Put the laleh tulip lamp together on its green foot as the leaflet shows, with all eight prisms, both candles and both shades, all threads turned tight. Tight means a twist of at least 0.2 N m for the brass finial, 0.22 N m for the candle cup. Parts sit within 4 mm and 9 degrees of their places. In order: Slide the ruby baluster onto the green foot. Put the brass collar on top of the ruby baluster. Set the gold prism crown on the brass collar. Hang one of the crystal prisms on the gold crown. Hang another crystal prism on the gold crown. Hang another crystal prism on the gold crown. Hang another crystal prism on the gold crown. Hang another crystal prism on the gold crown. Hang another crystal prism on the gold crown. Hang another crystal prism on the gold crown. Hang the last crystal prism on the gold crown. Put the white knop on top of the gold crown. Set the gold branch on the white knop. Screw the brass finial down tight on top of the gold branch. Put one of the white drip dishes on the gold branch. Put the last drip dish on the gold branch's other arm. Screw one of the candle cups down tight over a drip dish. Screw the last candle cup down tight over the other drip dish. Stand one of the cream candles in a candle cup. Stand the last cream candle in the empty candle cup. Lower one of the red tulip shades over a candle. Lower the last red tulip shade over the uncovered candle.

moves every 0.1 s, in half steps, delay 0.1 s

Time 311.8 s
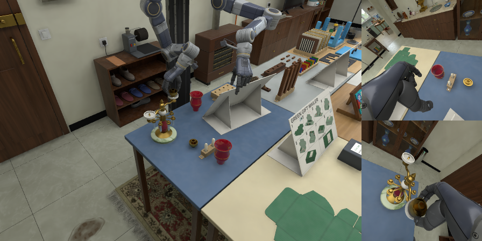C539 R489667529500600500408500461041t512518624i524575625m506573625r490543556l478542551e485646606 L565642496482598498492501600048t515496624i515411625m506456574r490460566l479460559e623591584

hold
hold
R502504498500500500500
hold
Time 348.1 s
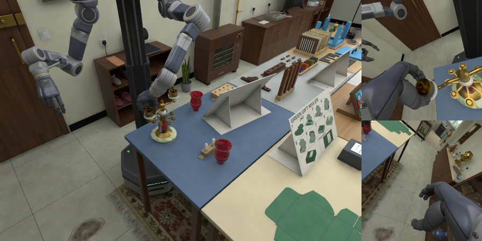C539 R364651468501600499556499417060t515509624i524584625m506584625r490540566l479539559e355641550 L462667484499600500586501450042t514483624i524426626m506426626r490457556l478458551e524574518

L504506492500602498500e405524472
L504506492500586498500
L504506492500546498500
hold
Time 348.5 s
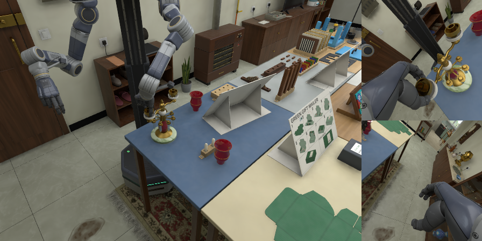C539 R364651468501600499556499417060t515509624i524584625m506584625r490540566l479539559e355641550 L462667484500600500536500407042t514483624i524426626m507426625r490457556l478458551e507583513

hold
Lt502485497
Lt502491499i499505499m500506499
Lt501498500i500501500m500501500
L502506494500498500500t500501500i500499500m500499500
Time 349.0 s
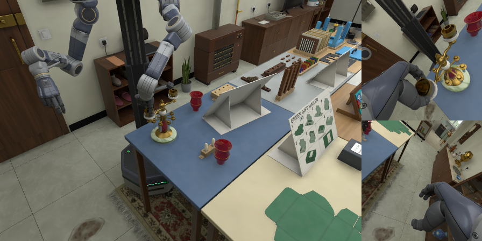C539 R364651468501600499556499417060t515509624i524584625m506584625r490540566l479539559e355641550 L462667484500600500534500406043t514483624i524426626m507425626r490457556l478458551e505584512

Lt500502500i500498500m500498500
L502504494500482500500t500503500i500496500m500497500
L502504494500442500500t501506500i500492500m500494500r500501501l500501501
L502504494500410502500t501507500i500491500m500492500r500501502l501503503
L502504494500398502500t501504500i500494500m500494500r500502506l500501504
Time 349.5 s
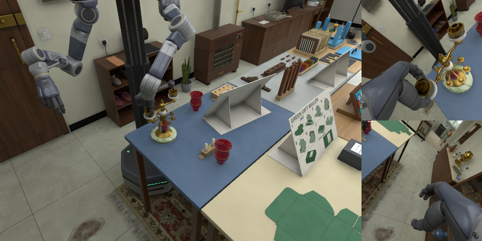C539 R364651468501600499556499417060t515509624i524584625m506584625r490540566l479539559e355641550 L462667484501600500545499411048t513486624i524423626m507422626r490457556l478458551e511583513

L502502496500396502500r500501504l500501504e582448531
L500502496500396502500r500501507l500500506
L500502496500396502500r500501505
L500502496500396502500r500501504
